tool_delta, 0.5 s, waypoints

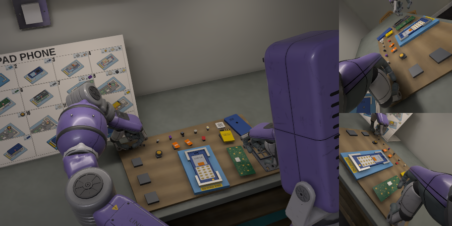R 241 716 685, 0 100 -1, -65 0 76, 26, tips 16 19 107, 16 75 108, 6 44 75, -10 40 66. L -109 751 758, 0 100 0, -94 0 -35, 1, tips 17 -34 106, 18 -57 108, 7 -44 71, -10 -40 63. Base. Camera 761, 0 63 78, 100 0 0

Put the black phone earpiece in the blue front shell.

R500500500500500500499t500500500i500500500m500500500r500500500 L500500491500500500499t500498499i500502499m500500500r500500500 B500500500
